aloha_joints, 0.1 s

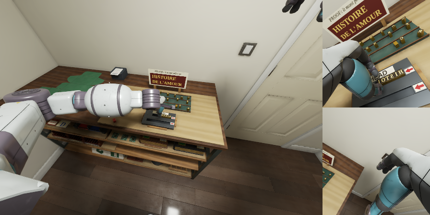R joints 113 56 -55 108 -102 105 -134, 630 -289 583, 0 0 -100, 100 0 0, 119, tips 21 -14 152, 30 130 154, 6 130 155. L joints 79 49 -84 124 32 -81 82, 613 117 67, 0 -1 -100, -100 -7 0, 9, tips 21 -37 153, 23 -80 155, 9 -53 89. Torso joints 531. Base. Head 12 47. Camera 153 16 626, 66 14 -74, 20 -98 0
[1.383, 0.851, -1.466, 2.158, 0.551, -1.413, 1.436, 0.08, 0.021, -0.037, 0.153, 0.023, -0.080, 0.155, 0.009, -0.053, 0.089, 1.980, 0.981, -0.955, 1.890, -1.775, 1.827, -2.346, 1.00, 0.021, -0.014, 0.152, 0.030, 0.130, 0.154, 0.006, 0.130, 0.155, 0.531, 0.000, 0.000, 0.000, 0.203, 0.826]

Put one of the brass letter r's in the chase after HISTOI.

[1.416, 0.831, -1.467, 2.137, 0.581, -1.419, 1.429, 0.09, 0.021, -0.036, 0.153, 0.023, -0.080, 0.155, 0.009, -0.054, 0.093, 1.981, 0.981, -0.955, 1.888, -1.775, 1.827, -2.347, 1.00, 0.021, -0.014, 0.152, 0.030, 0.130, 0.154, 0.006, 0.130, 0.155, 0.530, 0.000, 0.000, 0.000, 0.203, 0.826]
